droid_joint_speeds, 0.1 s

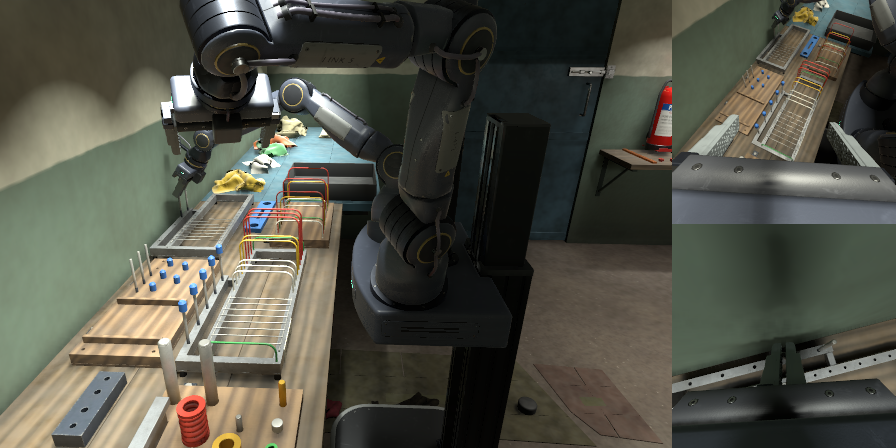R joints 9 55 -8 55 -16 31 3, 744 -375 975, 56 -10 -82, -18 -98 0, 4. L joints 26 -1 -10 77 33 104 -99, 364 349 1308, 28 -71 -64, -93 -37 0, 110. Torso joints 569. Base. Camera 179 951 1445, 4 -92 -39, -100 -4 0

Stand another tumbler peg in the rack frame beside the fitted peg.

[0.04, 0.05, 0.01, -0.02, 0.00, -0.04, -0.02, 1.00, 0.00, 0.00, 0.00, 0.00, 0.00, 0.00, 0.00, 0.00, 0.000, 0.000, 0.000, 0.00]
